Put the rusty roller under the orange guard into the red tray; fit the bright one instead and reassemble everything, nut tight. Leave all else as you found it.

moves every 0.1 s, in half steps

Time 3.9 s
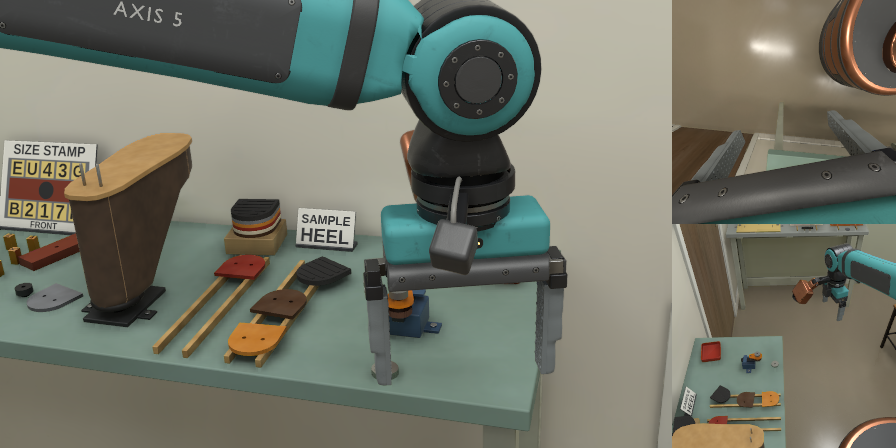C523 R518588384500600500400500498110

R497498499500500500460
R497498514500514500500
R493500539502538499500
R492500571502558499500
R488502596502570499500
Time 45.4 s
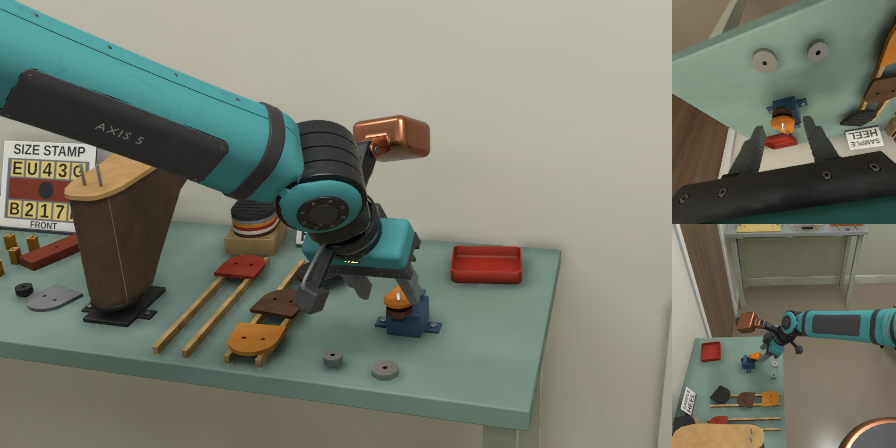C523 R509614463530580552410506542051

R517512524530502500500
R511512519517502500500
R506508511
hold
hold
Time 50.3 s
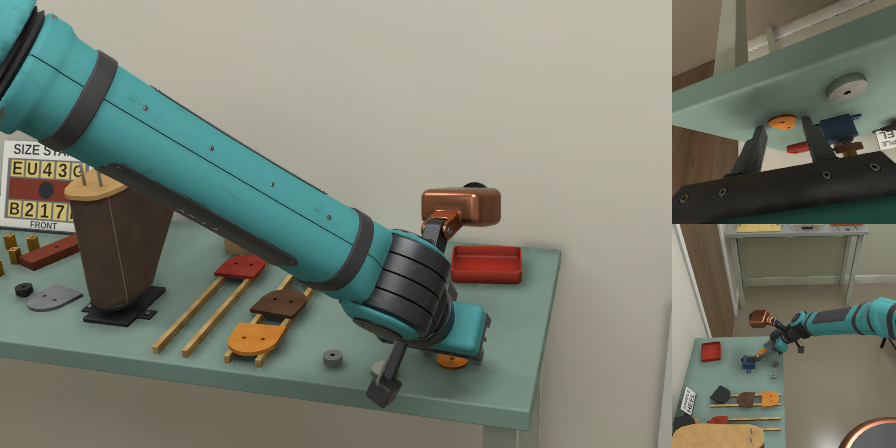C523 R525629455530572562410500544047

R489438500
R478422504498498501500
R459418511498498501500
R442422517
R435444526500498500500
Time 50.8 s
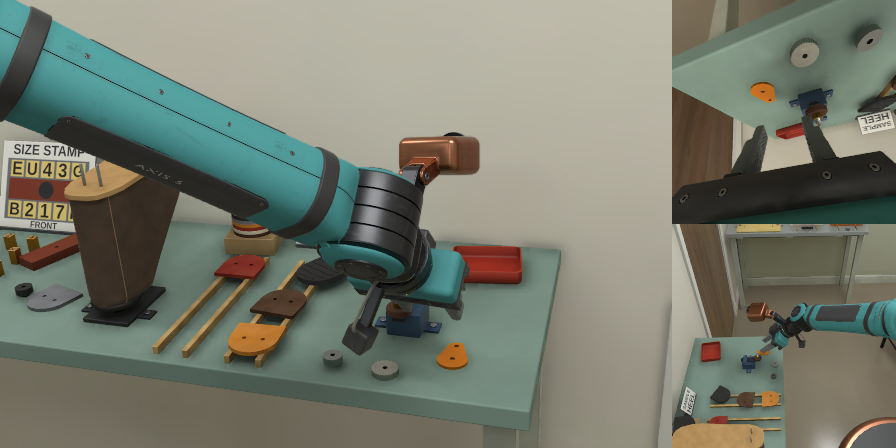C523 R518614457529573562410500543047

R435468532500498500500
R450498539498496501500
R470518541
R488528536
R500528528
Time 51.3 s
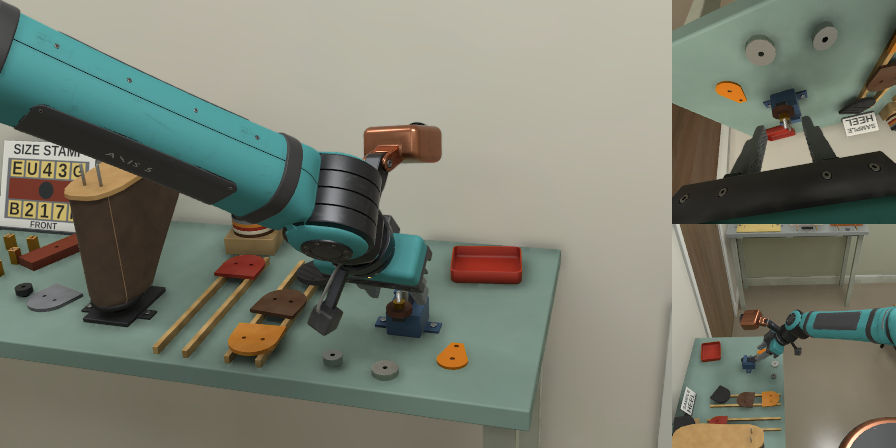C523 R511615465528574562409500541047

R502518516
hold
hold
hold
R499496498500500500460
R499496498500500500460
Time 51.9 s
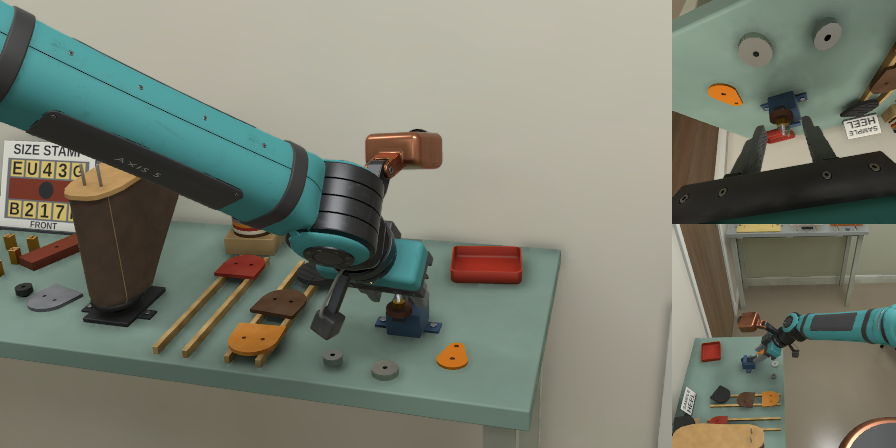C523 R511617467528573562409500541041

R499496498500500500460
R497498499
hold
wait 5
R499492498
R499486498
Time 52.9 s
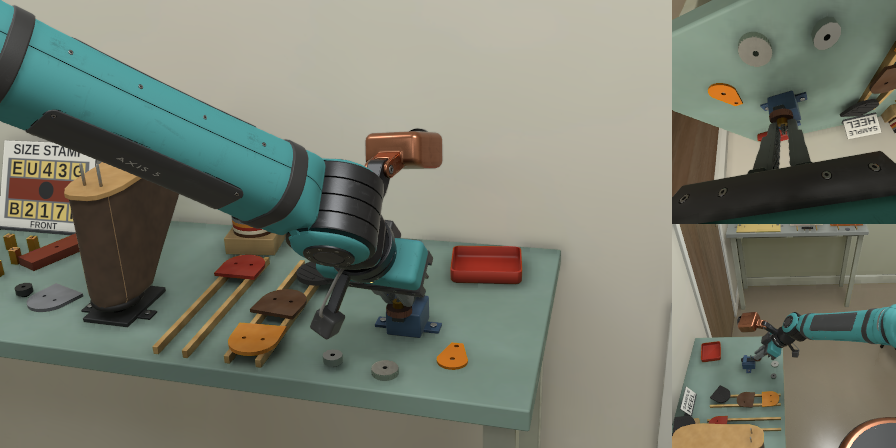C523 R511617467528574562409500541012

R499478498
R499472498
R499468498
R497466497
R488472496
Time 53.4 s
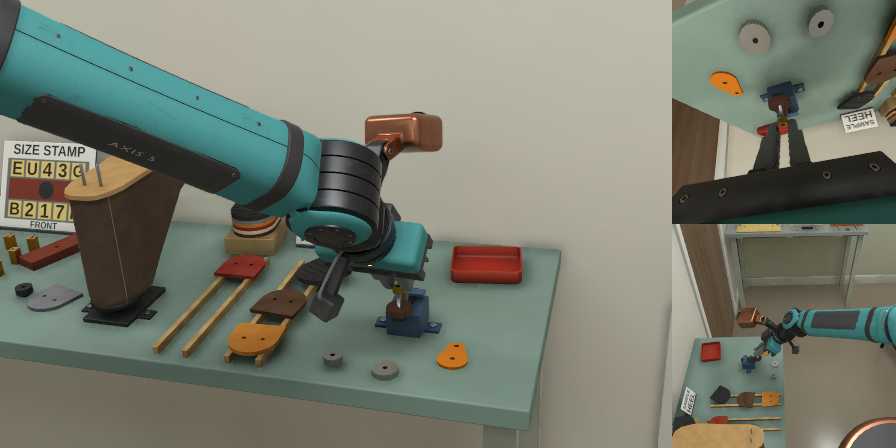C523 R511612467528574562409500541012

R474482493
R455504489502502499500
R439524484
R432548484500504500500
R437564485
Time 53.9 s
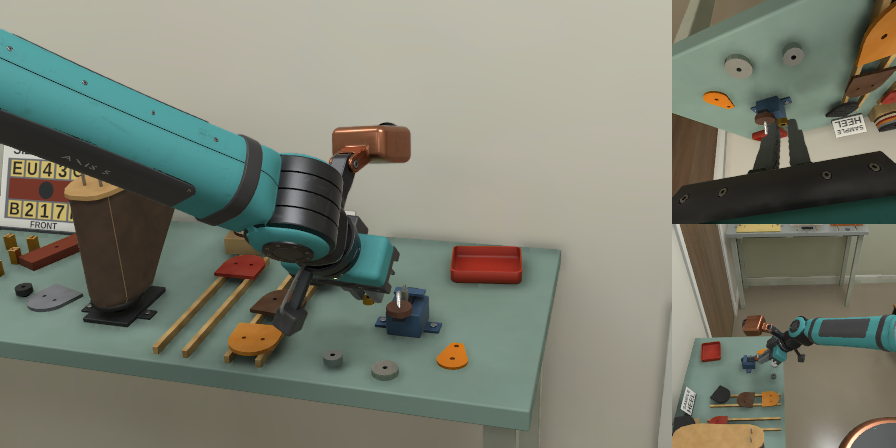C523 R501615465529573562410500543012

R454568489
R471562491500502500500
R487540494
R494520496
hold
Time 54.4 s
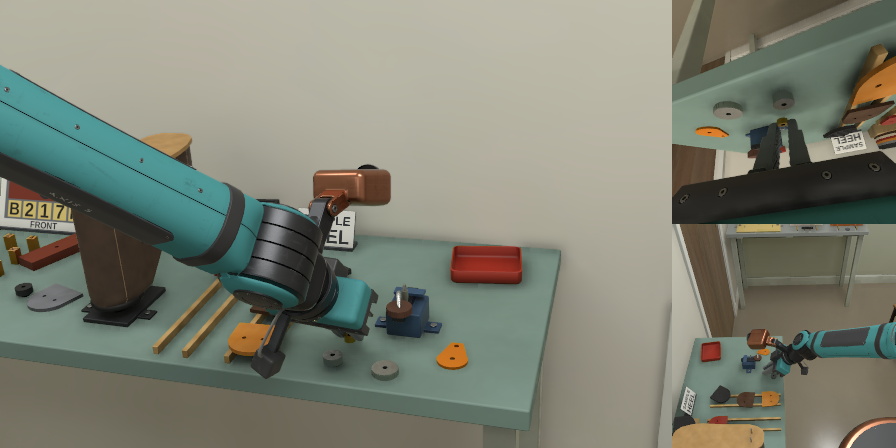C523 R496625464530573561410500544012

hold
hold
R497508499
R497516499
R497522499
R499518498
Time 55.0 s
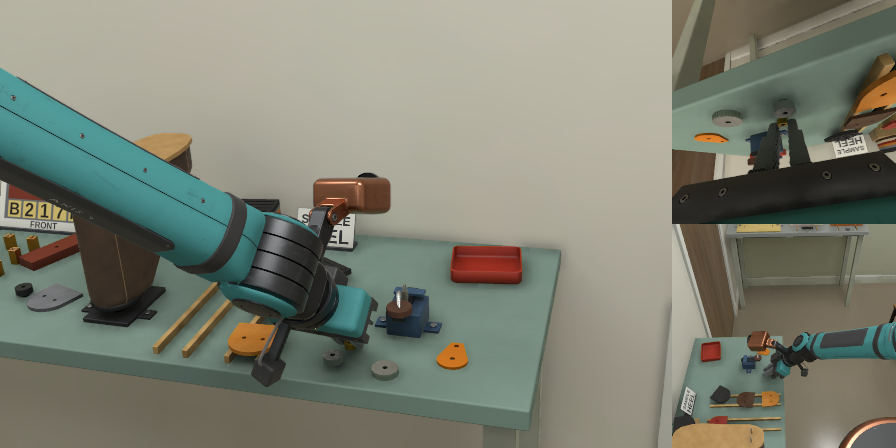C523 R496628464530573561410500544012

hold
R499504498
hold
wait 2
R497498499500502500532
hold
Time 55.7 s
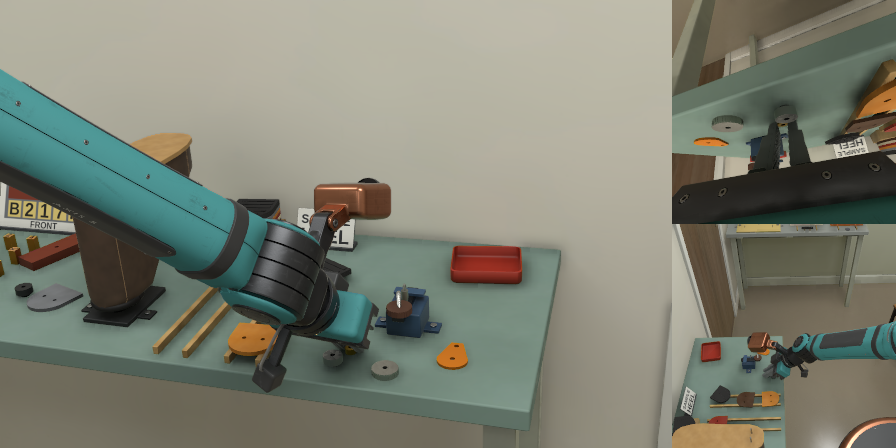C523 R496629463530573561410500544012

hold
R499496498500500500500
R499490498
R501474497
R508456493500498500500
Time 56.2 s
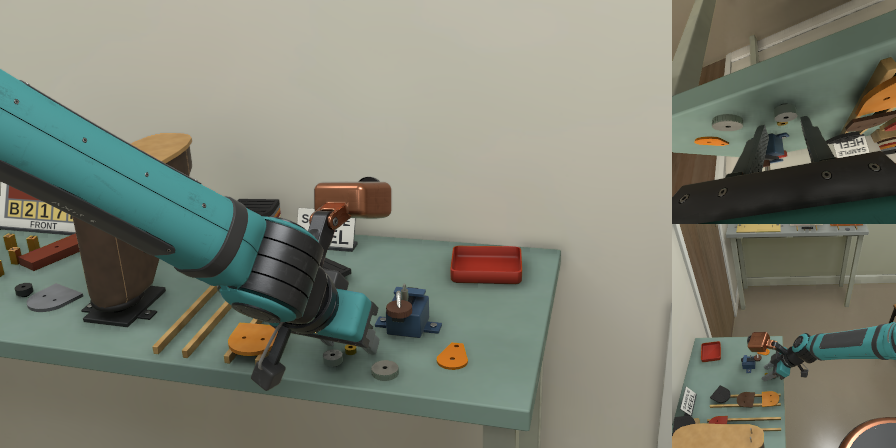C523 R497628463530573561410500544044

R516440486502498499500
R529432481
R542428480502498499500
R549440488502498499500
R551460500502496499500
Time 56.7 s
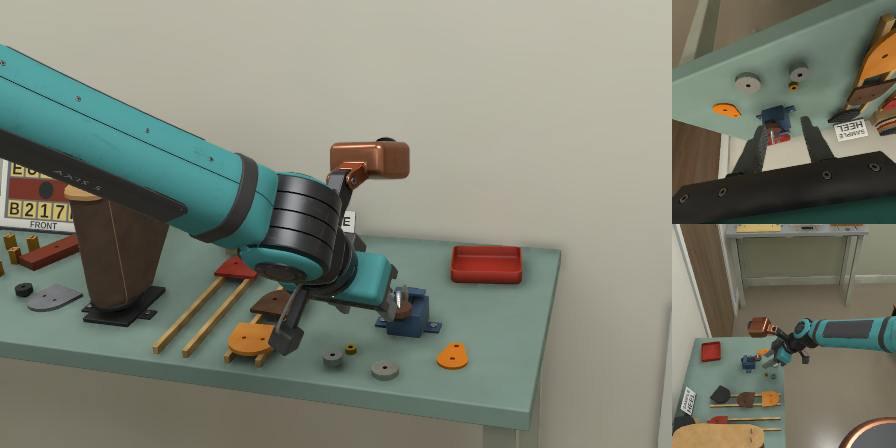C523 R502617461529573562410500543044

R544488516
R536512527502498499500
R527524533502498499500
R517528530
R509520520
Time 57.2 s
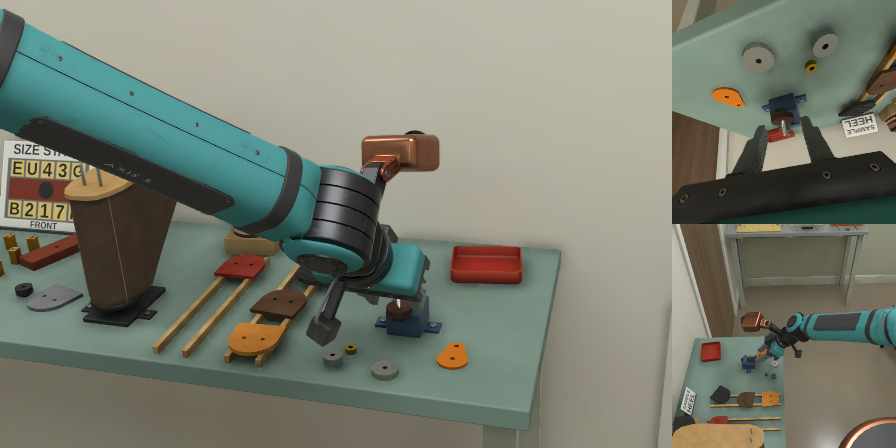C523 R510617465528572563409500541044

R503510509
hold
hold
hold
R499496498500500500460
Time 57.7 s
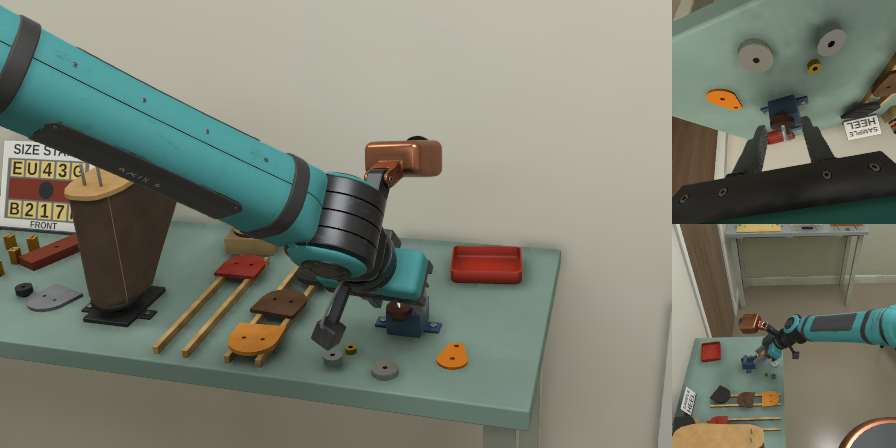C523 R511619467528572563409500541044

R499496498500500500460
R499496498500500500469
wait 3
R497492499
R497484499
R497474499
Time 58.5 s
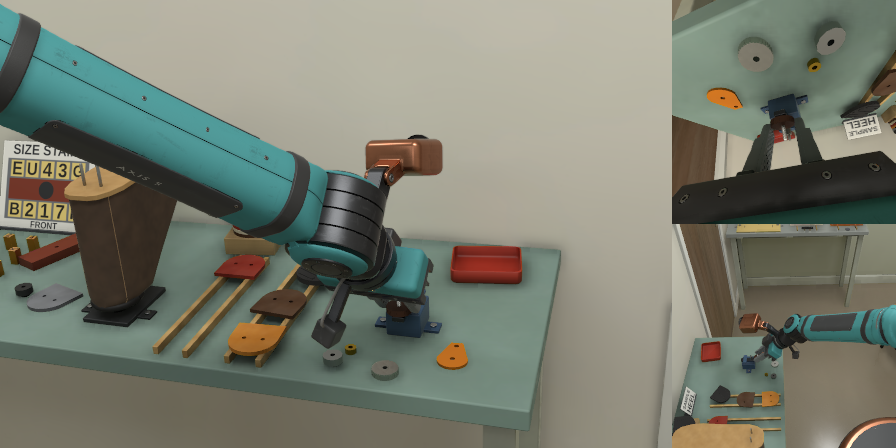C523 R511618467528572563409500541029

R499466498
R499458498
R500456500
R505464509501496497500
R515476522501494497500
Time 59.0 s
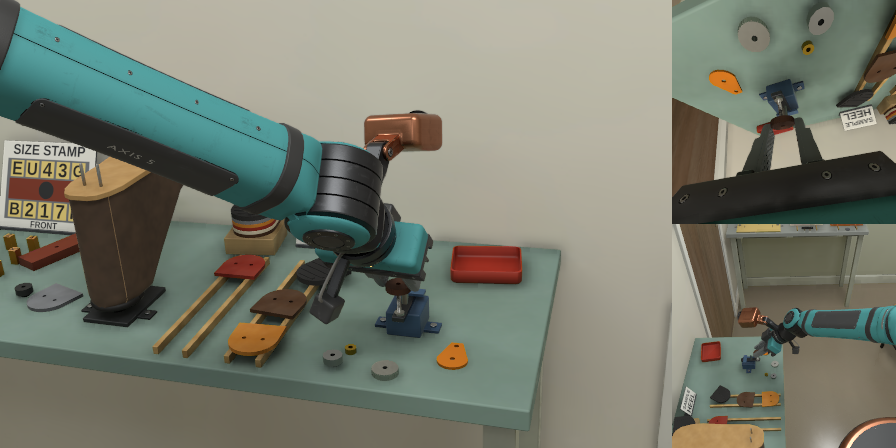C523 R512611467528572563409500541029

R528490541502490499500
R540500556500490500500
R552506573500488500500
R560512582500488500500
R565516591502488499500
